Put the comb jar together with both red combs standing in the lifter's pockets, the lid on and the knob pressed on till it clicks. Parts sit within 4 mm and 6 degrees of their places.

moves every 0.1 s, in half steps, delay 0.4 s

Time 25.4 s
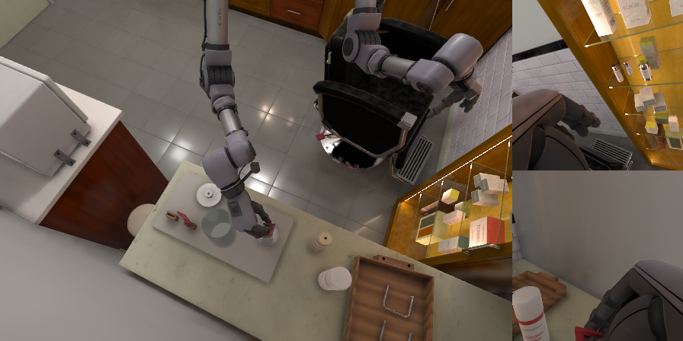C567 R510697292561578488496488401000t515538624i521553625m505552625r488543556l472540550e471675402 L640669369499599488404495472096t515512623i526395624m505394625r484394622l460398603e584666427

R500508500
R500510500
R500508500
hold
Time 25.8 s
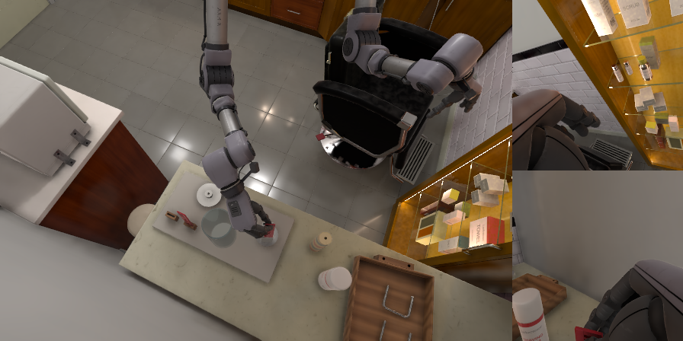C567 R509697292561578487496487401000t515538624i521553625m505552625r488543556l472540550e471675403 L640669369499599488404495472096t515512623i526395624m505394625r484394622l460398603e584666427

hold
R500500500
R500494500
R500492500501502503500
hold
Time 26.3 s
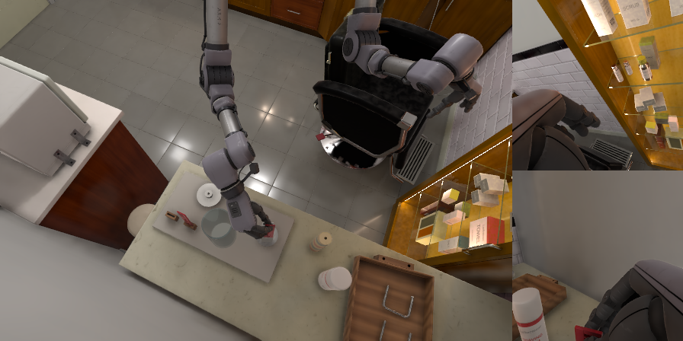C567 R509698292562578487496486401000t516539624i521553625m505552625r488543556l472540550e471675403 L640669369499599488404495472096t515512623i526395624m505394625r484394622l460398603e584666427

hold
hold
R501500503502498501500
R501500503504496502500
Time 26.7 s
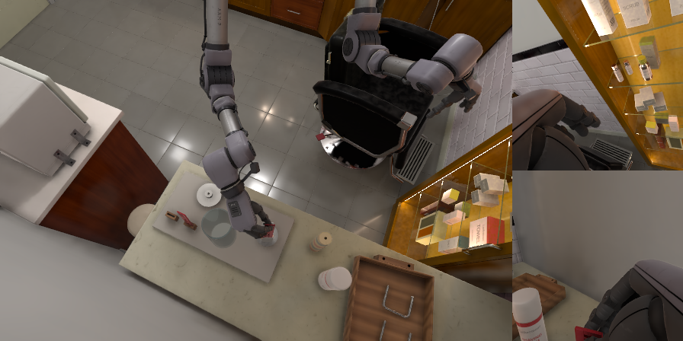C567 R509697292560579487496487401000t515538624i521553625m505552625r488543556l472540550e471675403 L640669369499599488404495472096t515512623i526395624m505394625r484394622l460398603e584666427

R500500500504498502500
hold
R500504500
R502506501
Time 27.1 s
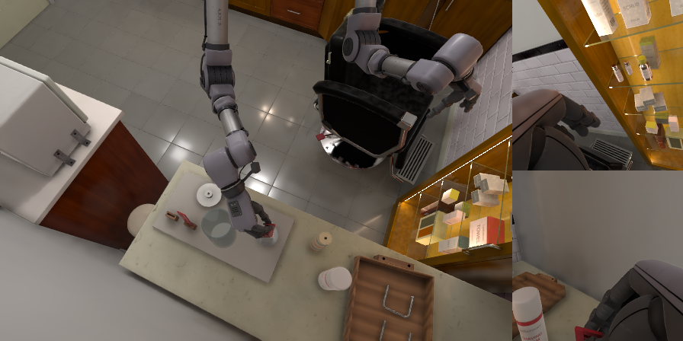C567 R510697292560579488496488401000t515538624i521553625m505552625r488543556l472540550e472675403 L640669369499599488404495472096t515512623i526395624m505394625r484394622l460398603e584666427

R500508500t500510497m500495497
R499510502
hold
hold
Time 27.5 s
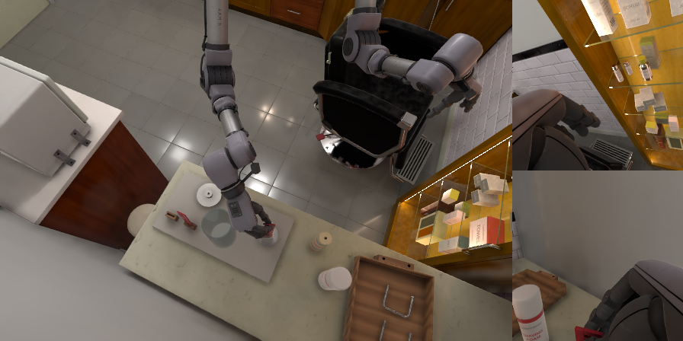C567 R509697292560579489497489401000t515538624i521553625m505552625r488543556l472540550e472675402 L640669369499599488404495472096t515512623i526395624m505394625r484394622l460398603e584666427

R501500498
hold
R500502500
R500518500
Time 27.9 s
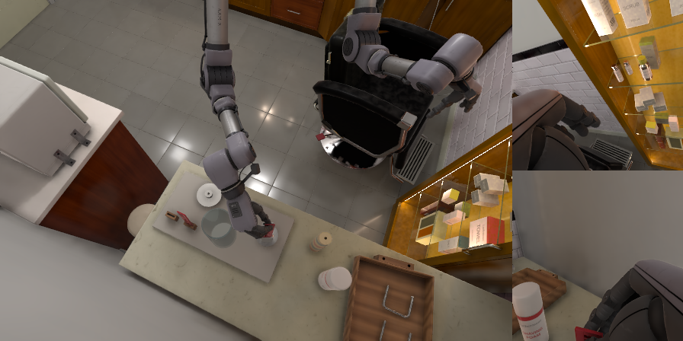C567 R509699293560579489497489401000t515538624i521553625m505552625r488543556l472540550e472675403 L640669369499599488404495472096t515512623i526395624m505394625r484394622l460398603e584666427

R501536498502500501500
R501554498
R500566496503500499500
R498568495504500500500
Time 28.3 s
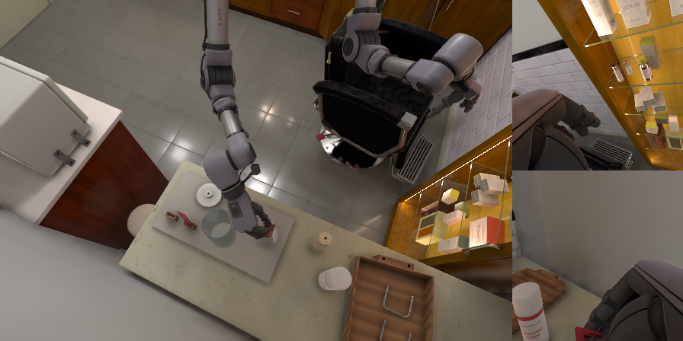C567 R510699292560579489497489401000t515538624i521553625m505552625r488543556l472540550e472675402 L640669369499599488404495472096t515512623i526395624m505394625r484394622l460398603e584666427

R498560495
R499542497
R500528500
R500514500
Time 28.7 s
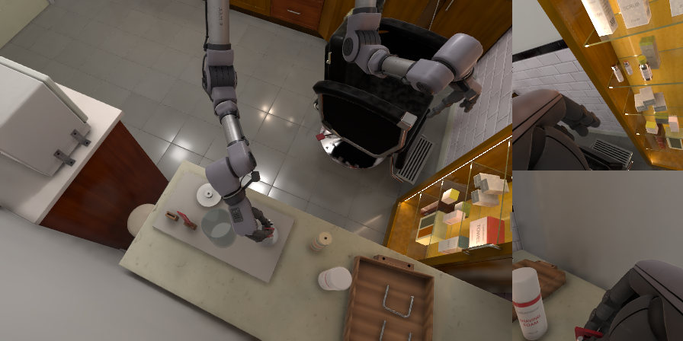C567 R510711292560579491497491400000t515538624i521553625m505552625r488543556l472540550e473675402 L640669369499599488404495472096t515512623i526395624m505394625r484394622l460398603e584666427

hold
hold
hold
Rt501505499i500497499m500498499
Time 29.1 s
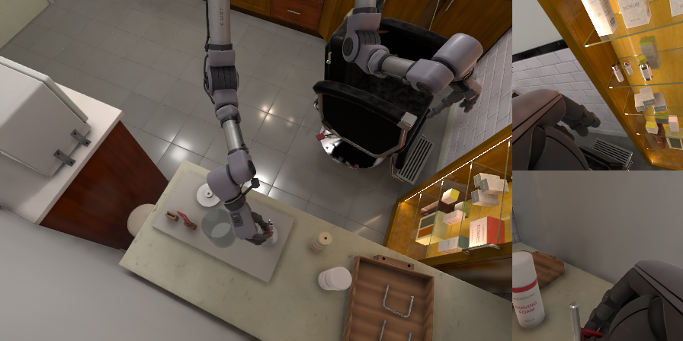C567 R509720291560580492497492400000t515538624i521553625m505552625r488543556l472540550e475674400 L640669369499599488404495472096t515512623i526395624m505394625r484394622l460398603e584666427

R501500498t500499500i500499500m500499500
Ri500501500m500501500
R501500498
Rt500499500i500501500m500501500
R497498497i500502500m500502500
R490492498t500495500i501505500m500505500
R480484500t500491500i501509500m500510500r500498504l500499504
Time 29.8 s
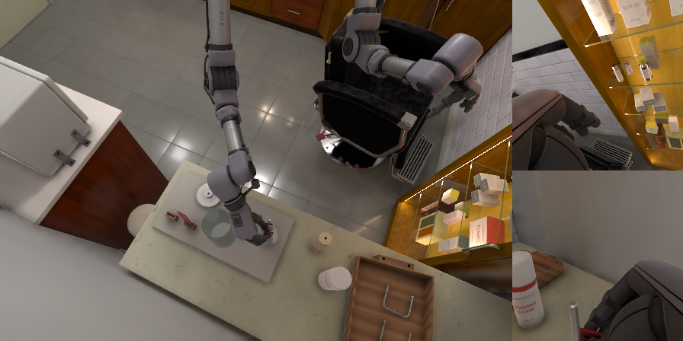C567 R509720291560580492497492400002t515536624i521554625m505553625r488543556l472540550e475673400 L640669369499599488404495472096t515512623i526395624m505394625r484394622l460398603e584666427

R479470502501502498500t500491500i501509500m500510500r500499505
R479456502501506498500t500495500i501507500r500499505l500499504
R472438505501510498500t500499500r500499506l500499504
R454426510502514496500l500499504
R428432519502516496500r500499504l500499504
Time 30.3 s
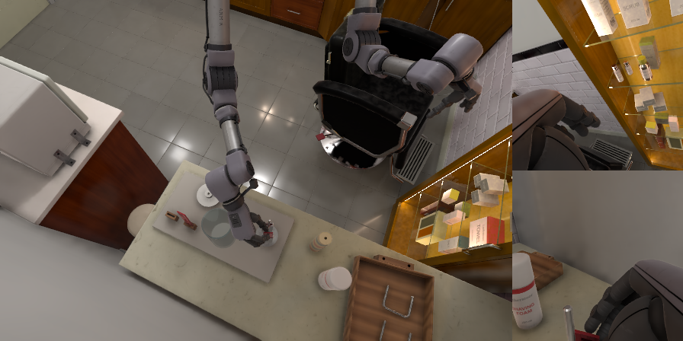C567 R508718291560580492497492400012t515532624i522559625m505559625r488542557l472540551e474673400 L640669369499599488404495472096t515512623i526395624m505394625r484394622l460398603e584666427

R411446524502516496500
R399468530502514496500
R394486532502512496500
R396502533502508496500
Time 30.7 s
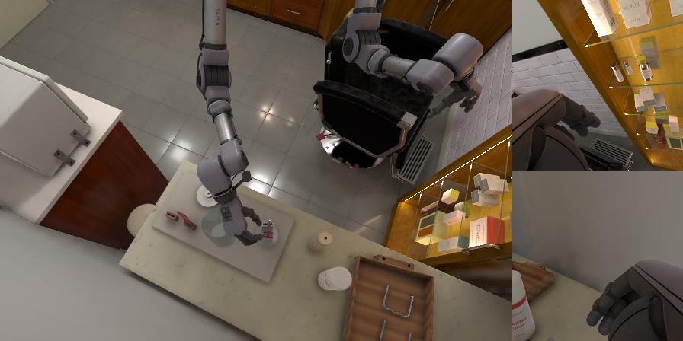C567 R501706292560579488490492401023t515527624i522566625m505565625r489540564l473539557e467675404 L640669369499599488404495472096t515512623i526395624m505394625r484394622l460398603e584666427

R393510534501508498500
R396518533501508498500
R395524534501510498500
R393530534502512496500
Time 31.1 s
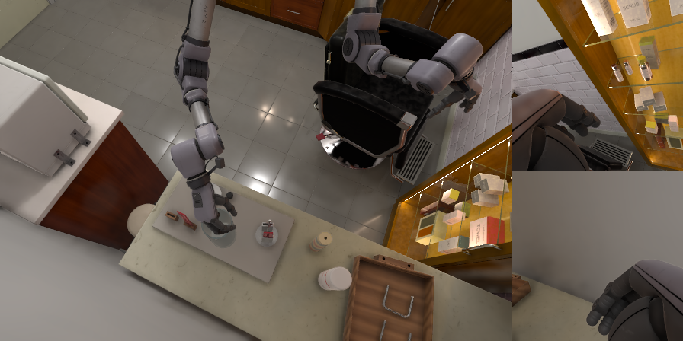C567 R481698297561578482479494402023t515527624i522566625m505565625r489540566l473538559e448674411 L640669369499599488404495472096t515512623i526395624m505394625r484394622l460398603e584666427

R397536531502512496500
R409544523500516496500
R422552518502518496500
R448552510502516496500
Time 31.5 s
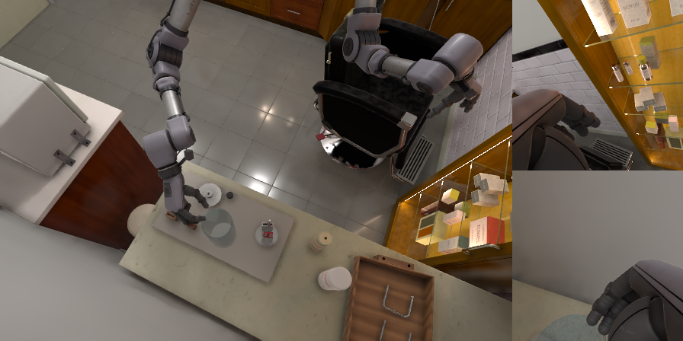C567 R459701304560577479473495404023t515527624i522566625m505565625r489540566l473538559e427666420 L640669369499599488404495472096t515512623i526395624m505394625r484394622l460398603e584666427

R473540501501512498500
R492524499500508500500
R498508499500504500500
hold
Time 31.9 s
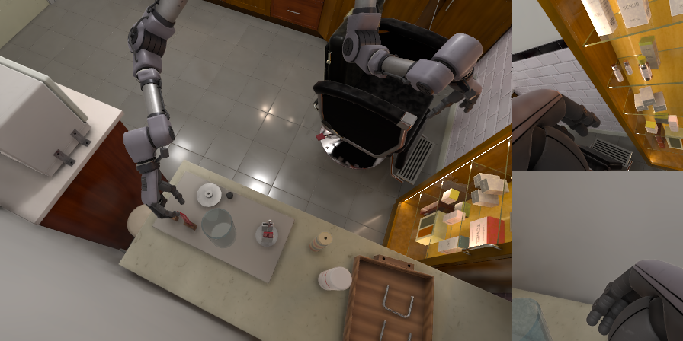C567 R440710309560575473463497407023t515527624i522566625m505565625r489540566l473538559e418660426 L640669369499599488404495472096t515512623i526395624m505394625r484394622l460398603e584666427

hold
R509508495t500502500i500498500m500499500
R517518492t500506500i500495500m500495500
R520524489
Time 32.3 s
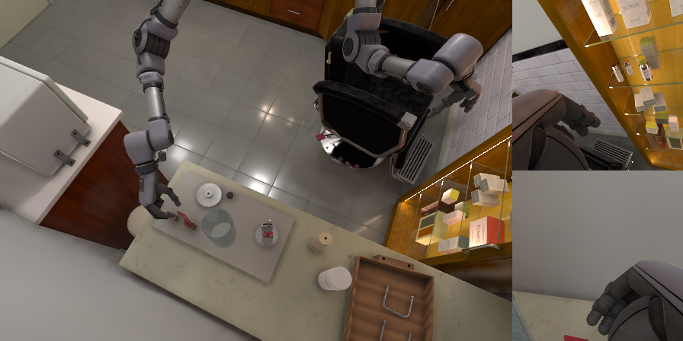C567 R436716309559575470457497410023t515527624i522566625m505565625r489540566l473538559e420662426 L640669369499599488404495472096t515512623i526395624m505394625r484394622l460398603e584666427

R515522491t500505500i500495500m500495500
R510512493t500505500i500495500m500495500
Rt500505500i500495500m500495500
Rt500505500i499495500m500495500
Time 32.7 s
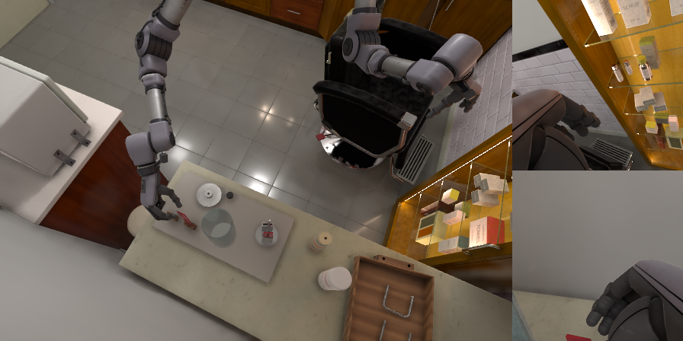C567 R437717309559574470457497410022t515528624i522565625m505565625r489540566l473538559e422664426 L640669369499599488404495472096t515512623i526395624m505394625r484394622l460398603e584666427

Rt500505500i499495500m500495500
Rt500505500i499494500m500495500
Rt500503499i500498499m500499499
Rt501507497i500497498m500498498r500500499l500500499
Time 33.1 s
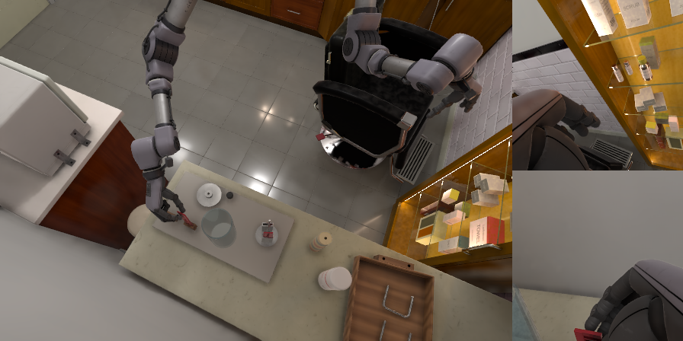C567 R440720307559575470457497410007t515536625i521558625m505557625r489540566l473538559e426667424 L640669369499599488404495472096t515512623i526395624m505394625r484394622l460398603e584666427

Rt501512495i500496497m500496497r500500497l500500497
R500498500
R500484500t501511496i500494498m500495498r500500497
R499470502r500500497l500500498
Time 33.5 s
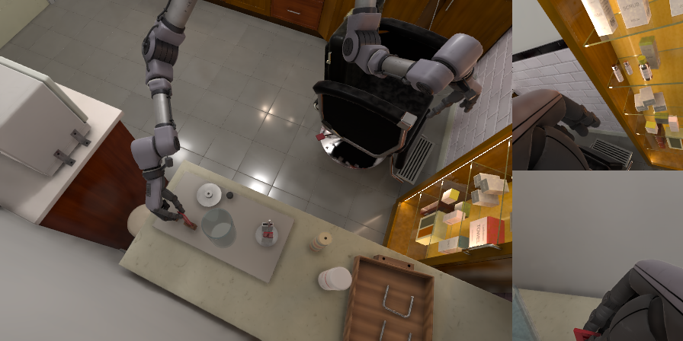C567 R440720307559575470457497410001t515538625i521554626m505554626r489540566l473538559e426667424 L640669369499599488404495472096t515512623i526395624m505394625r484394622l460398603e584666427

R499456502l500500498
R501450503r500500497l500500498
R502454501r500501497l500501498
R502468501
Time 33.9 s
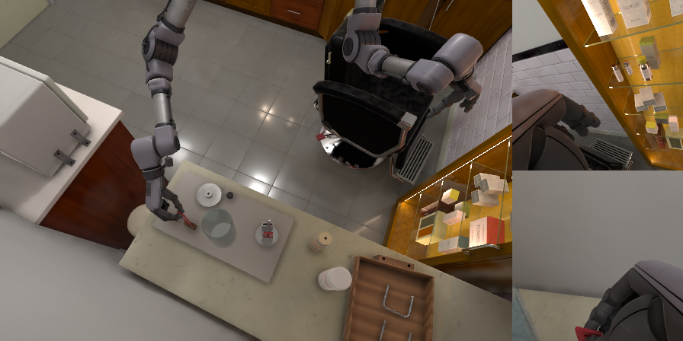C567 R440720307559575470457497410000t515540624i521555625m505555625r489540563l473538557e425666424 L640669369499599488404495472096t515512623i526395624m505394625r484394622l460398603e584666427

R502482501r500501497l500501498
R500494500
hold
Rr500501499l500501498
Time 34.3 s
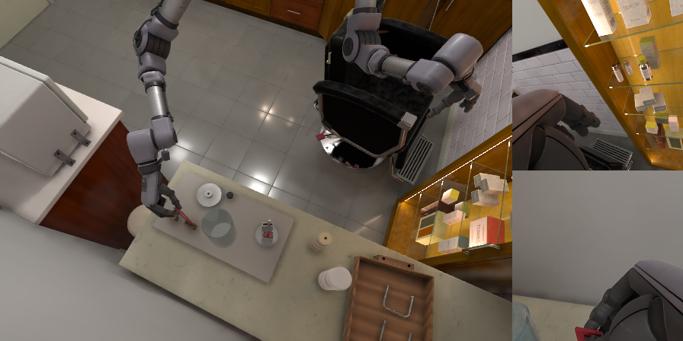C567 R440710308559575470457497410000t515540624i521555625m505554625r489540559l473538554e420662426 L640669369499599488404495472096t515512623i526395624m505394625r484394622l460398603e584666427

R502498501
R512490512498496499500
R529478524498492499500
R552466536500488500500
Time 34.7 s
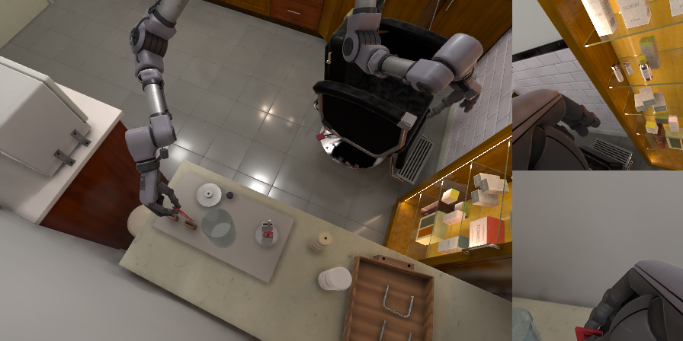C567 R440708308559575470457497410000t515540624i521555625m505554625r488541557l472539552e418661426 L640669369499599488404495472096t515512623i526395624m505394625r484394622l460398603e584666427

R574456540499486502500
R593454532497484501500
R602458521498484499500
R608464504498486499500
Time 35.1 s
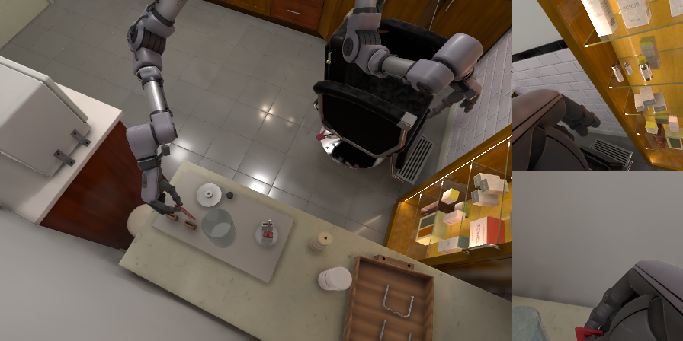C567 R443705310560574470459497409000t515540624i521555625m505554625r488542556l472540550e416659428 L640669369499599488404495472096t515512623i526395624m505394625r484394622l460398603e584666427

R609470491498488499500
R614476480498488499500
R612482473500488500500
R609490465500486500500
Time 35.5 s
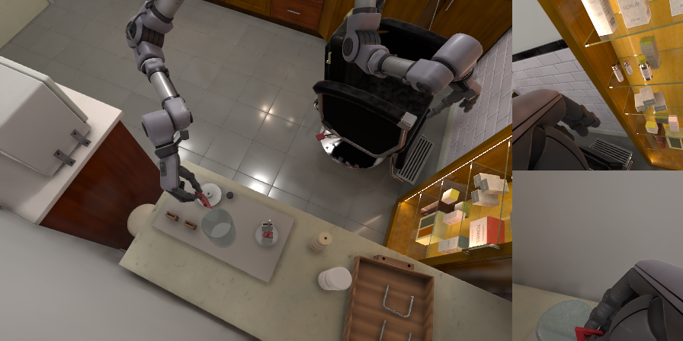C567 R461697317562574476469495405000t515540624i521555625m505554625r488542556l472540550e416661431 L640669369499599488404495472096t515512623i526395624m505394625r484394622l460398603e584666427

R608496463498484499500
R599508459497482501500
R589518456497482501500
R563524462497484501500
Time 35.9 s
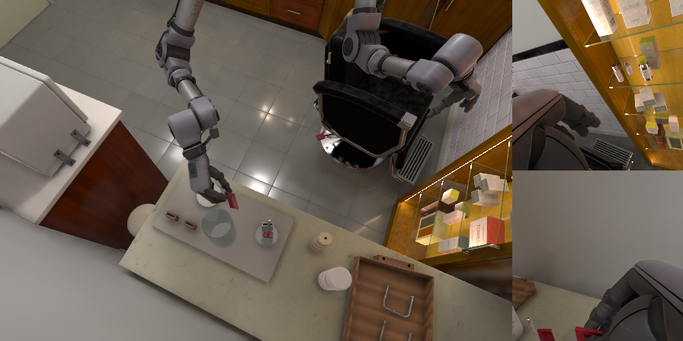C567 R484692314564574481477494403000t515540624i521555625m505554625r488542556l472540550e437675425 L640669369499599488404495472096t515512623i526395624m505394625r484394622l460398603e584666427

R536524474497486501500
R512516488
Rt502510497m500494497r500501500
R500502500
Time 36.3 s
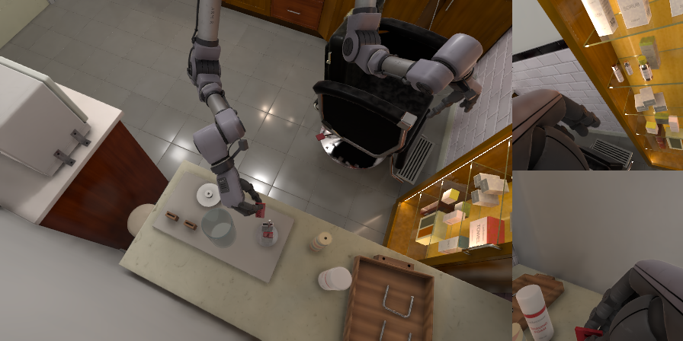C567 R505693305566574488489493401000t515540624i521555625m505554625r488542556l472540550e461680414 L640669369499599488404496472096t515512623i526395624m505394625r484394622l460398603e584666427

hold
R500502500
R499506502500502500500
R499512502
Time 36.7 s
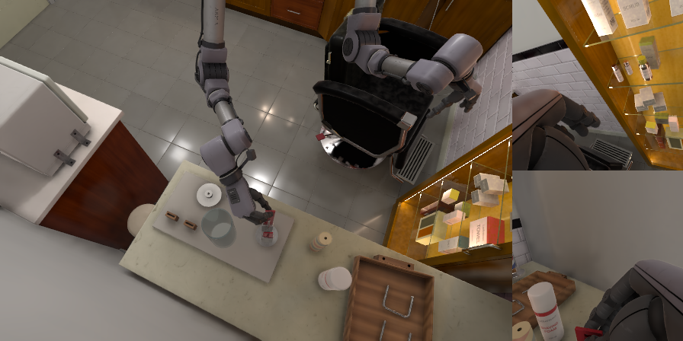C567 R510696302566574491496492400000t515540624i521555625m505554625r488542556l472540550e466679410 L640669369499599488404495472096t515512623i526395624m505394625r484394622l460398603e584666427

R499512502500502500500
R498510499
R498508499
hold
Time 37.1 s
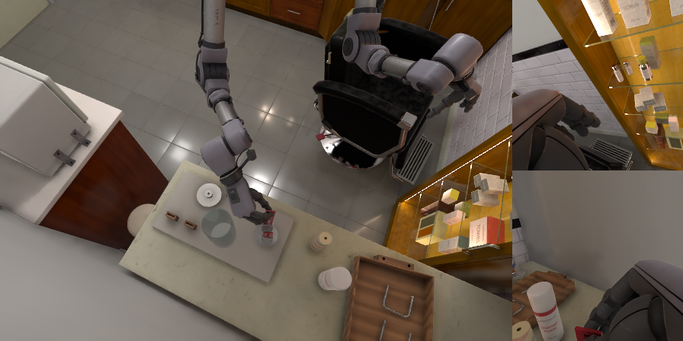C567 R510697302566574491495492400000t515540624i521555625m505554625r488543556l472540550e466679411 L640669369499599488404495472096t515512623i526395624m505394625r484394622l460398603e584666427

hold
hold
R499500502
R500494500
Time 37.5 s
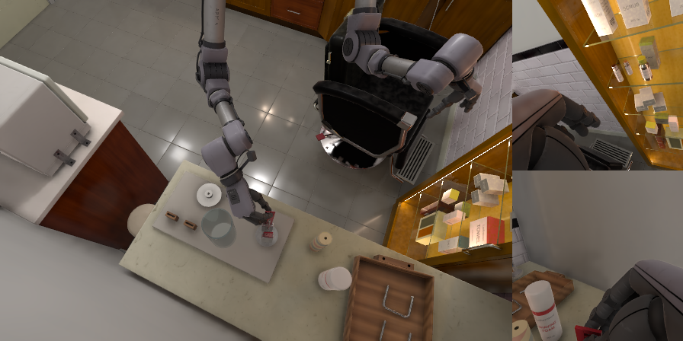C567 R510698302566574490494492401000t516540624i521555625m505554625r488543556l472540550e467679411 L640669369499599487404495472096t515512623i526395624m505394625r484394622l460398603e584666427

R500492500504498502500
R500492500505496504500
R499496502503496503500
hold
hold
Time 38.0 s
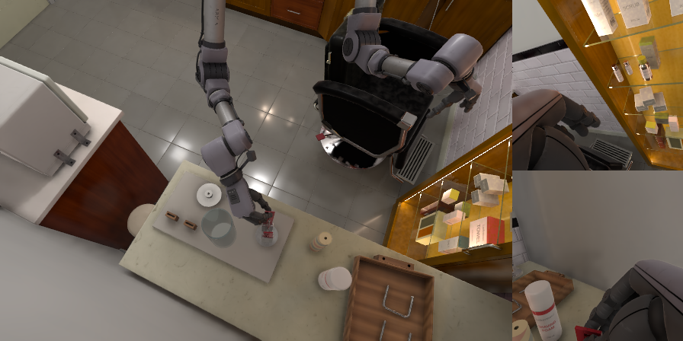C567 R509698302566574490494492400000t516540624i521555625m505554625r488543556l472540550e467679411 L640669369499599488404495472096t515512623i526395624m505394625r484394622l460398603e584666427

hold
hold
R500500500499498497500
R500502500
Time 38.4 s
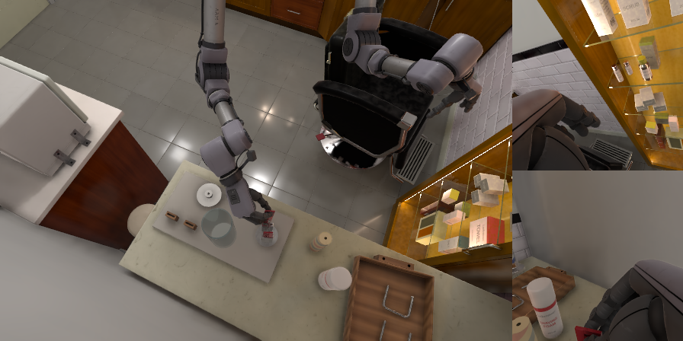C567 R509697302565576493497494400000t515540624i521555625m505554625r488543556l472540550e467678410 L640669369499599488404495472096t515512623i526395624m505394625r484394622l460398603e584666427

R500504500
R500508500
R500510500
R500508500t500510496m500496498
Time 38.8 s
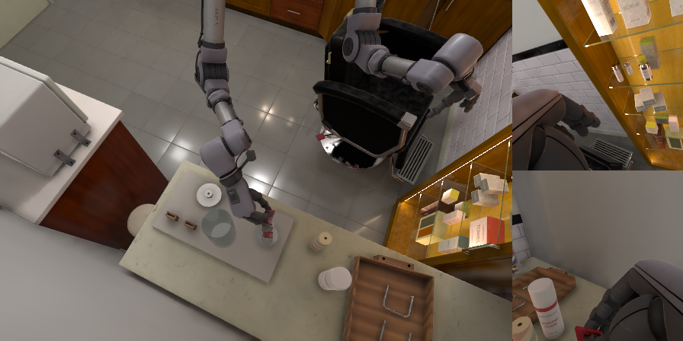C567 R510697302565575493497494400000t515540624i521555625m505554625r488543556l472540550e466678410 L640669369499599488404495472096t515512623i526395624m505394625r484394622l460398603e584666427

hold
hold
hold
R501506503
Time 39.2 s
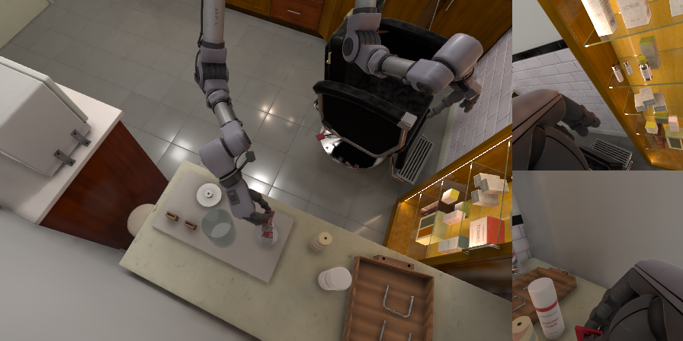C567 R509698302566575493497493400000t516540624i521555625m505554625r488543556l472540550e466678410 L640669369499599488404495472096t515512623i526395624m505394625r484394622l460398603e584666427

R501504503
R500498500
R500494500500500500500
R500492500500502500500
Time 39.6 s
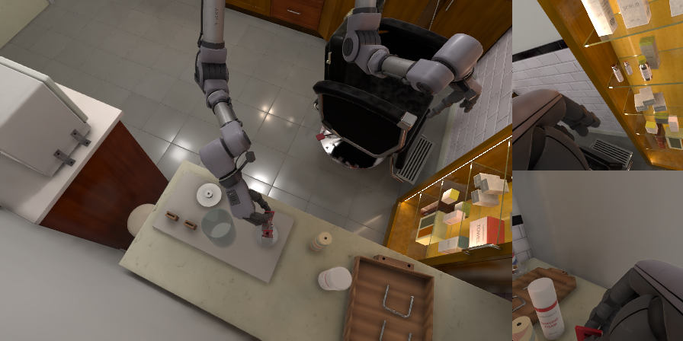C567 R509698302566575493497493400000t515540624i521555625m505554625r488543556l472540550e466678410 L640669369499599488404495472096t515512623i526395624m505394625r484394622l460398603e584666427

R502494501499504502500
hold
hold
hold
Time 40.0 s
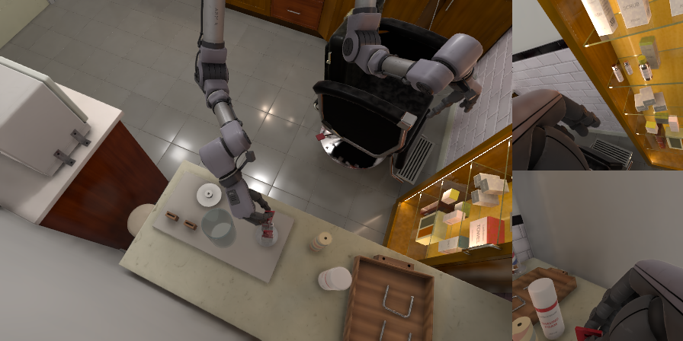C567 R509697302566575493497493400000t515540624i521555625m505554625r488543556l472540550e466678410 L640669369499599488404495472096t515512623i526395624m505394625r484394622l460398603e584666427

R499500502503502499500
R499500502504504500500
hold
hold
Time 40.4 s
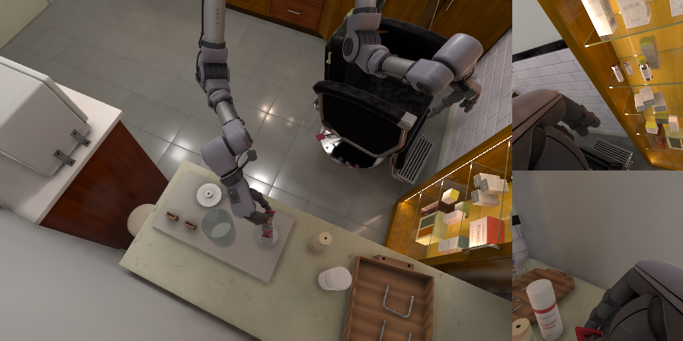C567 R510697302565575492496493400000t515540624i521555625m505554625r488543556l472540550e467679410 L640669369499599488404495472096t515512623i526395624m505394625r484394622l460398603e584666427

R500502500
R500506500
R500510500
R500510500
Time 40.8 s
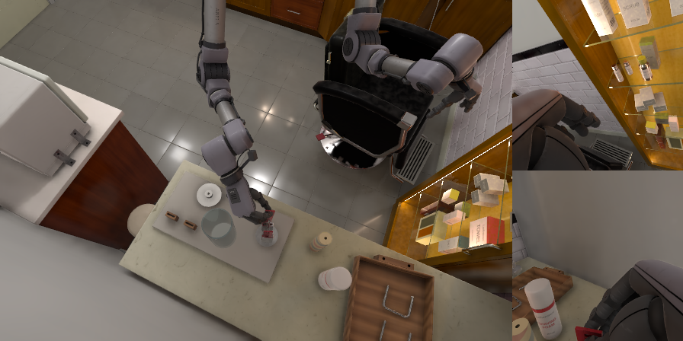C567 R510697302565575492494495400000t515540624i521555625m505554625r488543556l472540550e467679410 L640669369499599488404495472096t515512623i526395624m505394625r484394622l460398603e584666427

hold
R501506503
R501506503
hold
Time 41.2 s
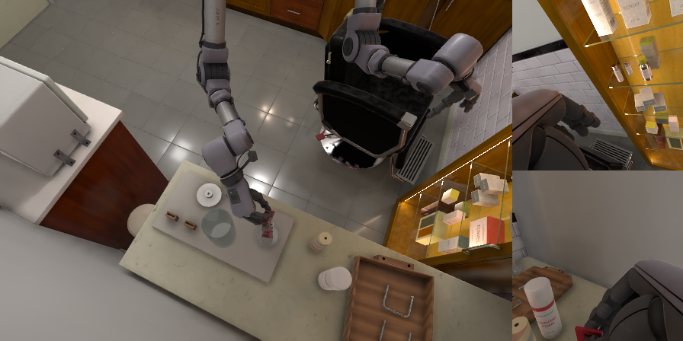C567 R510698302565575492494495400000t515540624i521555625m505554625r488543556l472540550e467679410 L640669369499599488404495472096t515512623i526395624m505394625r484394622l460398603e584666427

hold
R499500502
R500494500
R500492500
R502492501498502499500
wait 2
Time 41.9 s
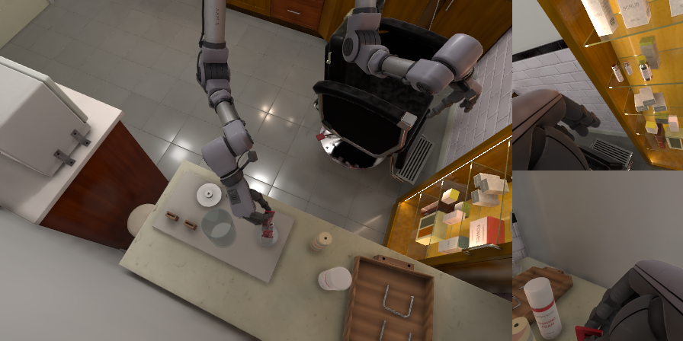C567 R510698302565575492494495400000t515540624i521555625m505554625r488543556l472540550e467679410 L640669369499599488404495472096t515512623i526395624m505394625r484394622l460398603e584666427

hold
R498502499498498499500
hold
R498504499
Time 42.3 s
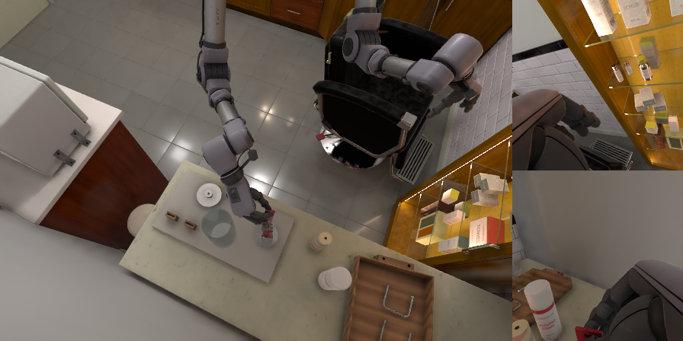C567 R510697302565575491493494400000t515540624i521555625m505554625r488543556l472540550e467679411 L640669369499599488404495472096t515512623i526395624m505394625r484394622l460398603e584666427

R500504500
R500508500
R500510500
hold
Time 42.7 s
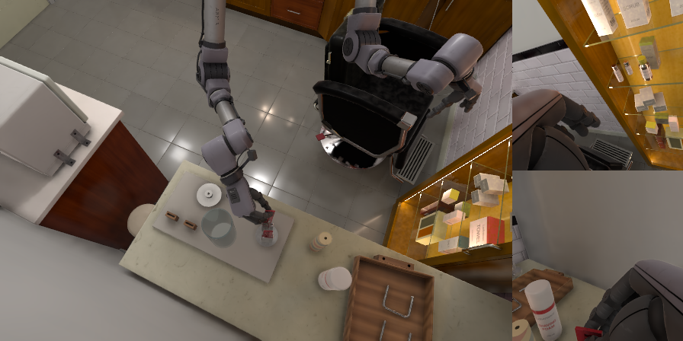C567 R509697302566575491494494400000t515540624i521555625m505554625r488543556l472540550e467679411 L640669369499599488404495472096t515512623i526395624m505394625r484394622l460398603e584666427

hold
hold
R500498500t501509497i499493497
R500494500
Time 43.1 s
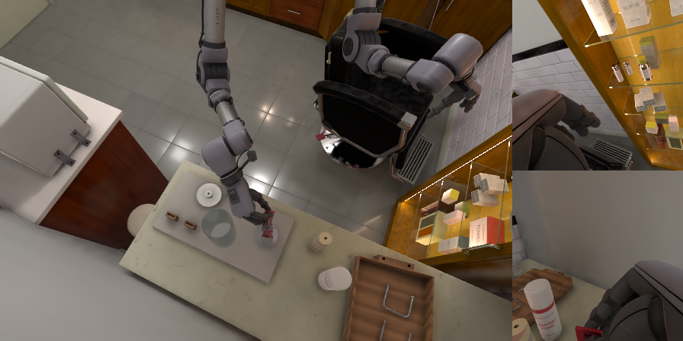C567 R509698302566575491494493400000t515540624i521555625m505554625r488543556l472540550e467679411 L640669369499599488404495472096t515512623i526395624m505394625r484394622l460398603e584666427

R500492500499500502500
R502494501500500504500
hold
hold
hold
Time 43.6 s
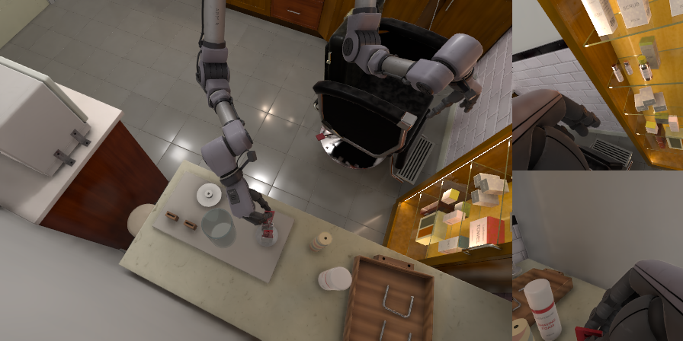C567 R509698302566575491494494400000t515539624i521554625m505554625r488543556l472540550e467679411 L640669369499599488404495472096t515512623i526395624m505394625r484394622l460398603e584666427

R500498500498502499500
R500500500497502497500
hold
hold
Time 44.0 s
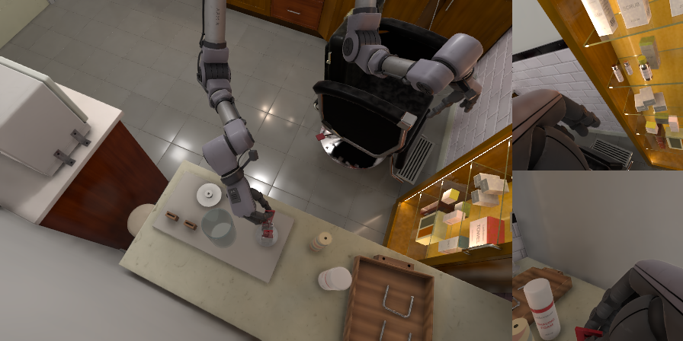C567 R510697302564576491494494400000t515539624i521554625m505554625r488543556l472540550e468679410 L640669369499599488404495472096t515512623i526395624m505394625r484394622l460398603e584666427

R500502500
R499506502
R499508502
R500510500
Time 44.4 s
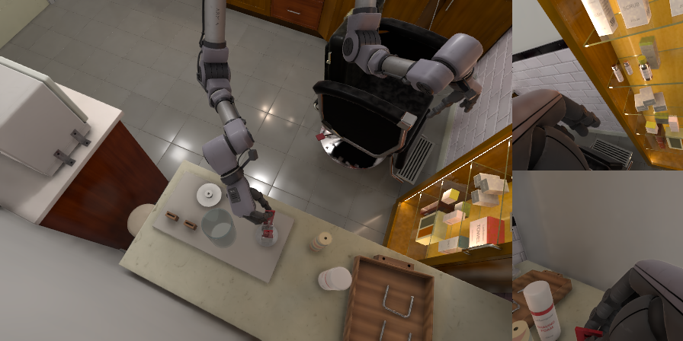C567 R510697302565575490493493401000t515539624i521554625m505554625r488543556l472540550e467679411 L640669369499599488404495472096t515512623i526395624m505394625r484394622l460398603e584666427

hold
hold
hold
R500498500
